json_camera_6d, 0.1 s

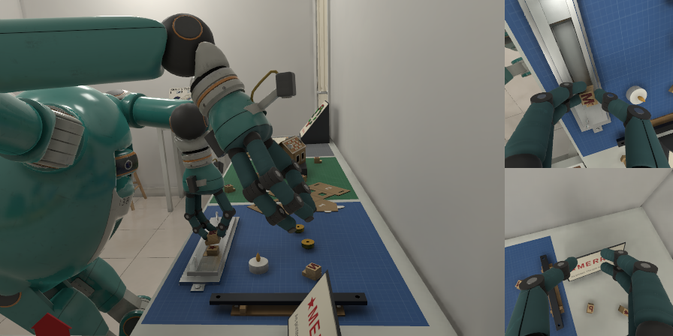R 53 44 403, 57 81 -12, -38 14 -91, 33, tips 0 -26 145, 12 25 147, -12 25 147. L -81 131 760, 18 95 26, 89 -5 -46, 14, tips 0 16 145, 12 -12 145, -12 -17 147. Base. Camera 379, -6 -96 -26
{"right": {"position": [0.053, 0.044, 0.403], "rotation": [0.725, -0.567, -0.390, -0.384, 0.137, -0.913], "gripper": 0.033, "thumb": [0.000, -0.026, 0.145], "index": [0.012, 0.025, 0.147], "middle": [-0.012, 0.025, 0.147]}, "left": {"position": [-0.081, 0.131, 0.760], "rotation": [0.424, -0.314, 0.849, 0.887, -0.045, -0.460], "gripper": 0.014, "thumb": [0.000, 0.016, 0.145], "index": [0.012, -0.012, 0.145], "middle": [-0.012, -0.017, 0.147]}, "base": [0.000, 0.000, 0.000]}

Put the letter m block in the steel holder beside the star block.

{"right": {"position": [0.053, 0.044, 0.403], "rotation": [0.726, -0.566, -0.390, -0.382, 0.139, -0.914], "gripper": 0.034, "thumb": [0.000, -0.026, 0.145], "index": [0.012, 0.025, 0.146], "middle": [-0.012, 0.025, 0.146]}, "left": {"position": [-0.080, 0.142, 0.762], "rotation": [0.424, -0.315, 0.849, 0.887, -0.046, -0.460], "gripper": 0.000, "thumb": [0.000, 0.014, 0.144], "index": [0.012, -0.012, 0.145], "middle": [-0.012, -0.011, 0.145]}, "base": [0.000, 0.000, 0.000]}
